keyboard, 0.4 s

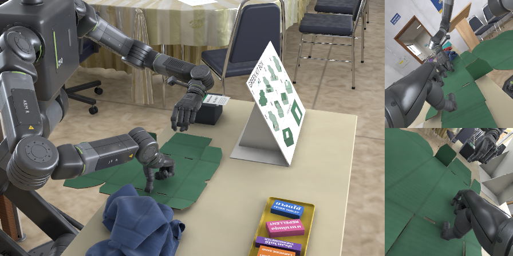R -109 869 1325, 1 100 -1, 36 0 93, 30, tips 16 16 107, 16 78 107, 6 43 74, -10 40 66, -22 39 60. L -46 802 1534, -17 88 -44, 32 47 82, 30, tips 16 -16 107, 16 -78 108, 6 -44 74, -10 -40 66, -21 -39 60. Base. Camera 869, 0 46 89, 100 0 0

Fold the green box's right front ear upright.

R> d1 z4 L> d70 f22 s17 i3 l1
